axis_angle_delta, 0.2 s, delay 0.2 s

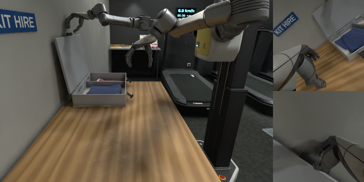R 982 -147 456, 53 -1 -85, 85 0 53, 30, tips 15 28 134, 25 74 135, 7 75 135, -11 75 132. L 546 286 304, 0 0 -100, -100 1 0, 81, tips 11 -3 134, 25 -100 135, 6 -100 135, -11 -100 132. Base. Camera 617 1154 479, -6 -94 -34, -100 6 2

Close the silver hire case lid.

right position: 0.8 0.0 -2.4; rotation: -0.58 -0.81 -0.11 0.3; gripper: 3.2; thumb: 0.0 -0.2 0.0; index: 0.0 0.0 0.0; middle: 0.0 0.1 0.0; ring: 0.0 0.0 0.0
left position: 0.0 0.0 0.0; gripper: 8.0; thumb: -0.1 0.0 0.0; index: 0.0 0.0 0.0; middle: 0.1 0.0 0.0; ring: 0.0 0.1 0.0
base: 0.0 0.0 0.0
